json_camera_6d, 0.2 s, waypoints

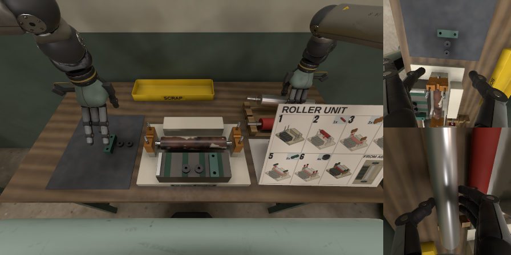R 412 -119 682, -2 64 77, 0 77 -64, 43, tips 0 -32 144, 23 29 147, 0 29 147, -23 29 147. L -260 -35 504, -1 57 82, 0 -82 57, 89, tips 0 54 145, 23 -101 130, 0 -53 147, -23 -102 129. Base. Head 0 55. Camera 558, 0 -57 -82
{"right": {"position": [0.412, -0.119, 0.682], "rotation": [1.000, 0.012, 0.012, -0.001, 0.768, -0.640], "gripper": 0.043, "thumb": [0.000, -0.032, 0.144], "index": [0.023, 0.029, 0.147], "middle": [0.000, 0.029, 0.147], "ring": [-0.023, 0.029, 0.147]}, "left": {"position": [-0.260, -0.035, 0.504], "rotation": [-1.000, -0.007, -0.004, 0.003, -0.821, 0.571], "gripper": 0.089, "thumb": [0.000, 0.054, 0.145], "index": [0.023, -0.101, 0.130], "middle": [0.000, -0.053, 0.147], "ring": [-0.023, -0.102, 0.129]}, "base": [0.000, 0.000, 0.000], "head": [0.000, 0.959]}

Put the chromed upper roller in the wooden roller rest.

{"right": {"position": [0.415, -0.117, 0.686], "rotation": [1.000, -0.002, -0.009, -0.004, 0.768, -0.641], "gripper": 0.027, "thumb": [0.000, 0.006, 0.127], "index": [0.023, 0.005, 0.139], "middle": [0.000, 0.003, 0.138], "ring": [-0.023, 0.005, 0.139]}, "left": {"position": [-0.261, -0.035, 0.504], "rotation": [-1.000, -0.005, -0.002, 0.003, -0.821, 0.570], "gripper": 0.090, "thumb": [0.000, 0.055, 0.145], "index": [0.023, -0.103, 0.129], "middle": [0.000, -0.053, 0.147], "ring": [-0.023, -0.102, 0.129]}, "base": [0.000, 0.000, 0.000], "head": [0.000, 0.959]}
